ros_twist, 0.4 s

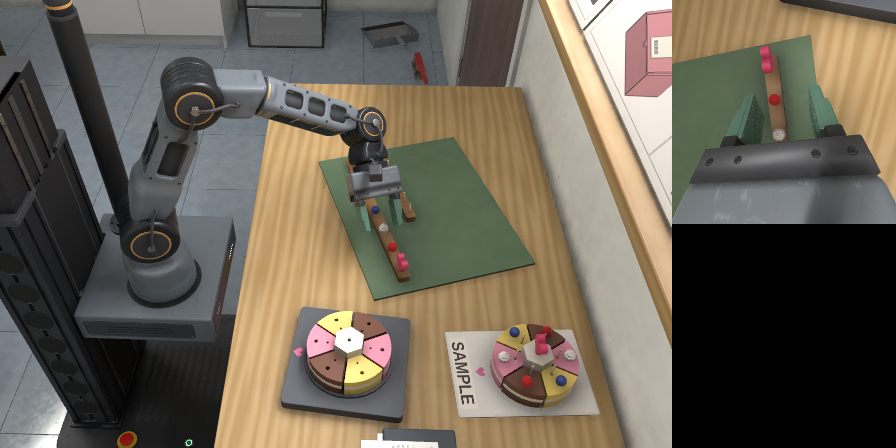R 519 11 85, 22 -67 -71, -95 -31 0, 54. Base. Camera 467 -886 1002, -3 70 -72, 100 4 0

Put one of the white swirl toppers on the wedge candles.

twist: {linear: {x: 0.012, y: 0.068, z: -0.022}, angular: {x: 0.01, y: 0.00, z: 0.08}}
gripper: {position: 0.054}
cmd_vel: {linear: {x: 0.000, y: 0.000}, angular: {z: 0.000}}
